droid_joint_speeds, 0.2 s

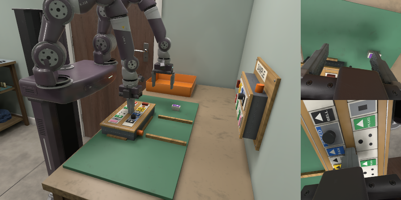R joints -38 19 36 112 -2 12 131, 295 -6 75, 1 0 -100, -100 1 -1, 0. L joints 10 10 38 105 0 26 80, 375 246 128, 0 0 -100, 100 0 0, 94. Torso joints 718. Base. Camera 630 -747 481, -28 87 -40, 95 32 3

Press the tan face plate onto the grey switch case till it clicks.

[-0.02, -0.16, -0.07, 0.09, 0.00, 0.13, 0.02, 1.00, 0.00, -0.02, 0.00, 0.02, 0.00, -0.01, 0.00, 0.00, 0.001, 0.000, 0.000, 0.00]
